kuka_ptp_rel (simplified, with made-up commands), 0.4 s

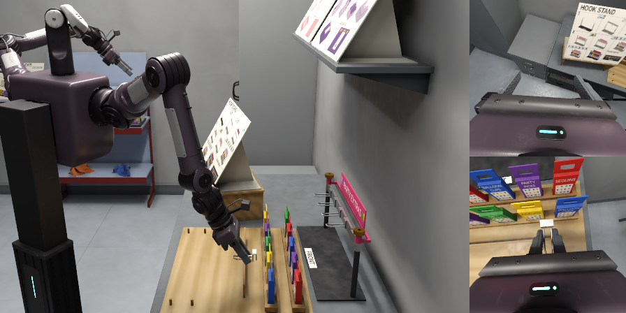R joints 29 127 -117 114 17 -14 133, 72 -658 117, 25 -46 -85, -88 -48 0, 18. L joints 143 58 -121 96 -53 31 97, 586 221 510, 48 -50 -72, -72 -69 0, 110. Torso joints 849. Base. Camera -929 -1208 827, 81 48 -33, 51 -86 0

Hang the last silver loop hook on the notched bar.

R: PTP_REL {A1 -2.09, A2 3.19, A3 13.70, A4 -6.71, A5 -11.95, A6 9.65, A7 5.11}
R: GRIP(10.3)
L: PTP_REL {A1 0.05, A2 0.03, A3 0.02, A4 0.07, A5 -0.03, A6 -0.02, A7 0.03}
